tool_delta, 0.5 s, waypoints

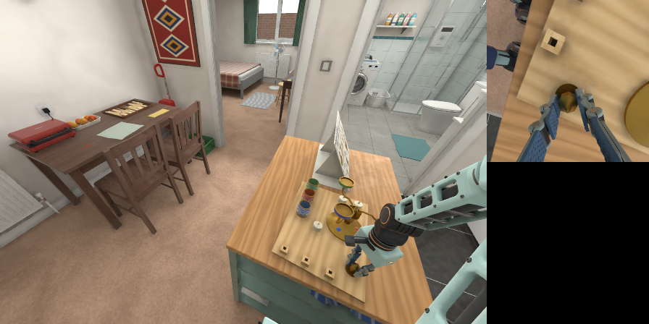R 388 663 245, 0 100 -1, -19 1 98, 28. Base. Camera 1507, 0 63 78, 100 0 0

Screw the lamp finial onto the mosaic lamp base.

R492517363499499484472 B500500500
